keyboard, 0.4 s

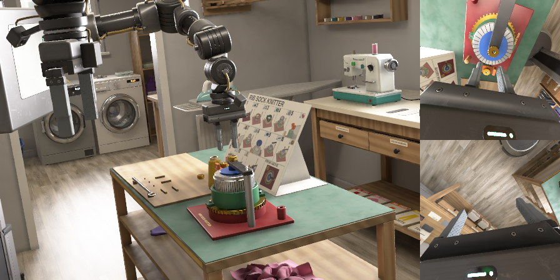R -214 131 818, 0 100 0, 8 0 100, 110. L 13 352 1481, 0 100 1, -95 0 -32, 32. Base. Camera 557, -2 22 98, 99 10 0

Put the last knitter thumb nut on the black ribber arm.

L> a27 f24 w94 q5
